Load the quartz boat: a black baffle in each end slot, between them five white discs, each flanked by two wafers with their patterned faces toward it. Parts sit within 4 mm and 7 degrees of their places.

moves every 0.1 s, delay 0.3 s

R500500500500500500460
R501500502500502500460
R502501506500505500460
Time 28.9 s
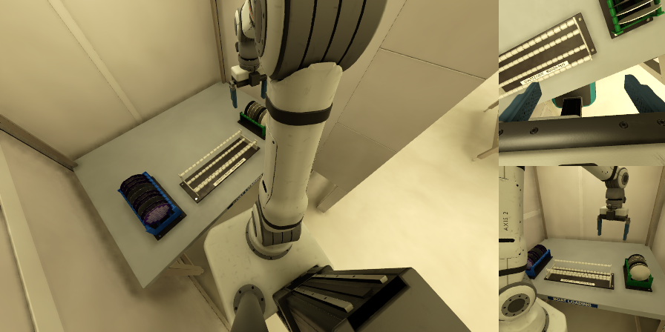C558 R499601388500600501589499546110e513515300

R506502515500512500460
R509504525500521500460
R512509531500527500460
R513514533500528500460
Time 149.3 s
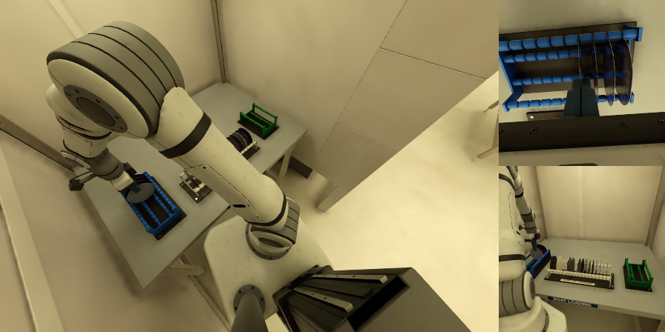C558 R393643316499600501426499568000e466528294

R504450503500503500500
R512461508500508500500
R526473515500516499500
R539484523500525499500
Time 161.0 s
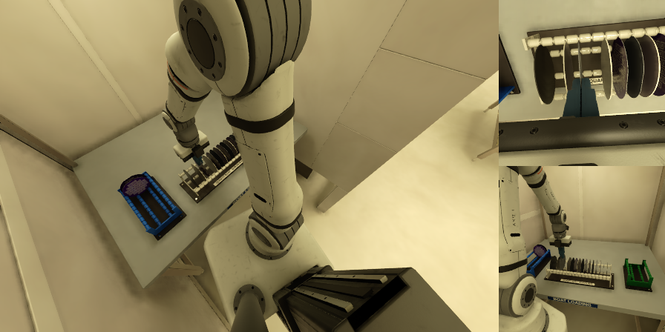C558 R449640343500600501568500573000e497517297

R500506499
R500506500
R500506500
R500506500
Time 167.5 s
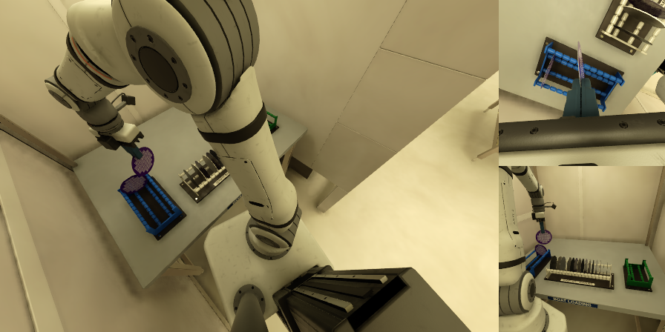C558 R413612332499600500599501490000e492517292

R552501519501464500500
R550505518501466500500
R545514516500469499500
R535526513500476499500
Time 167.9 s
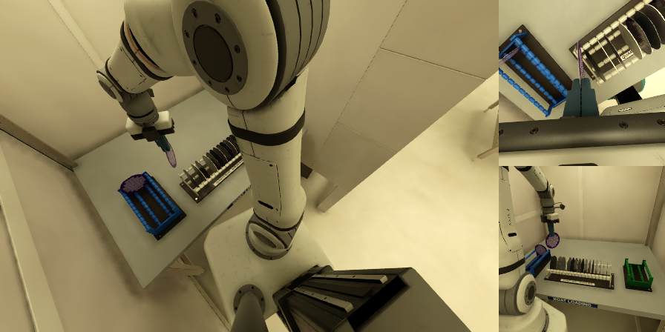C558 R434612340499600500592501539000e504514288

R521537508500485499500
R510544504501493500500
R503544501
R501538500
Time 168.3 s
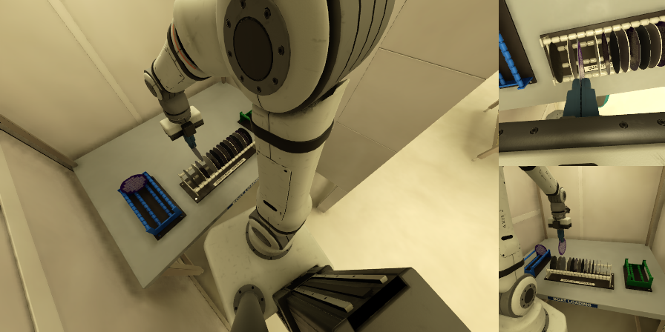C558 R451619346499600500570500571000e506514289

R500529500
R500520500
R500511500
R500504500500500500500
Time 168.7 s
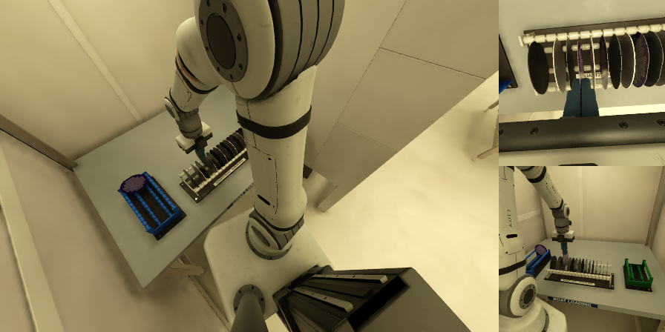C558 R452636346499600501568500574000e500516296

R500501500
hold
hold
hold
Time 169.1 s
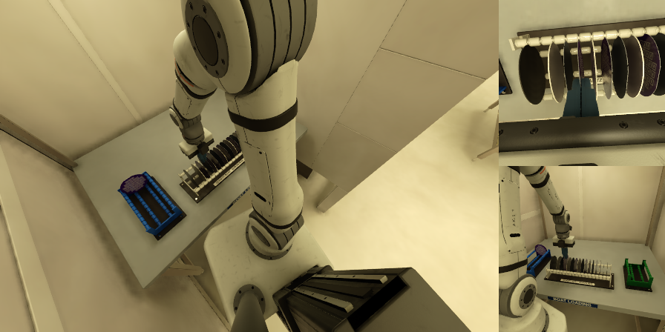C558 R452640347499600501568500574000e498517298

R500500500
R500503500499500501500
R500505500
R500506500
R500506500
R500506499
R500506500
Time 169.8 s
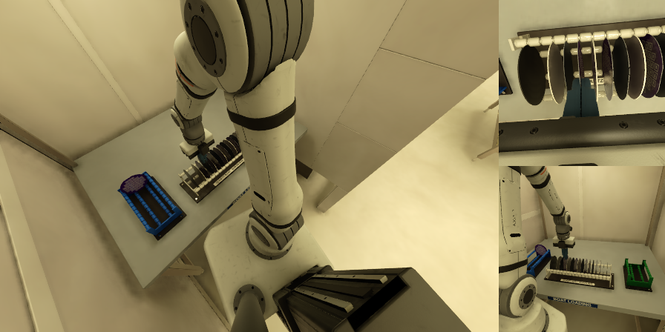C558 R452642346499600500568501574000e498517299

R500506500
R500505500
hold
hold
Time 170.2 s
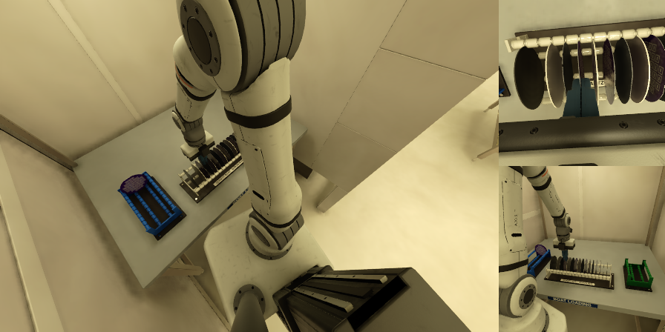C558 R452644347498600500568501574000e496518300

R500502500
hold
R500500500500500500500
hold
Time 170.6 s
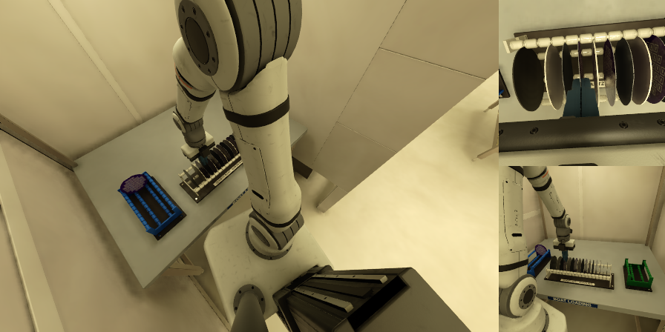C558 R452645346498600500568501573000e496518300

hold
hold
R500499500500499500510
R500499500500500500509
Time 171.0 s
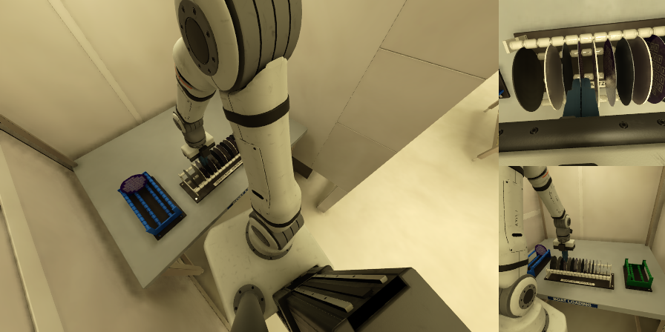C558 R452645346498600500568501573000e496518300

hold
R500500500
hold
R500497500500499500500
R500491500
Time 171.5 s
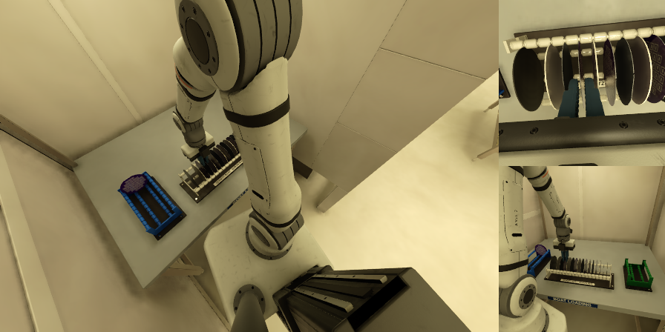C558 R452645346498600500568501573008e496518300

R499480500500500500500
R498469499499502500500
R489465496500508500500
R476470493500516499500
